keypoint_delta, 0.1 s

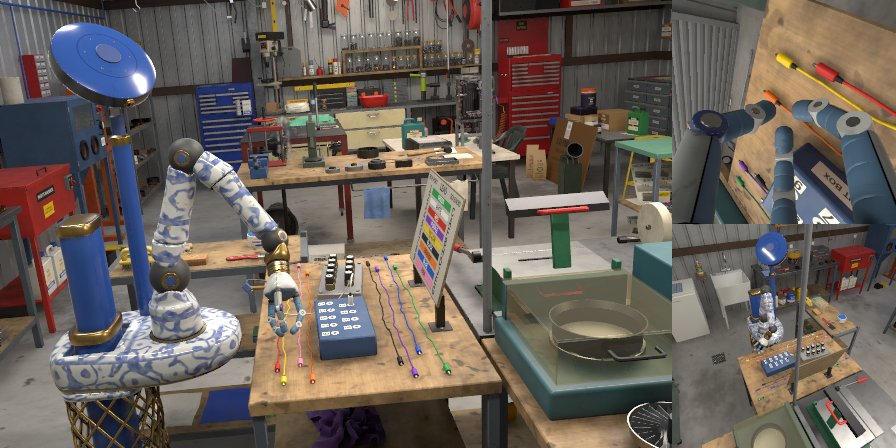R -175 684 1458, 10 73 -67, 15 66 74, 18, tips 0 -17 147, 15 8 147, -15 9 147. Base. Camera 1685, -2 27 96, 100 7 0

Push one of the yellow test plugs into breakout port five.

R497537478495489492484488481t500500499i500500500m500500500
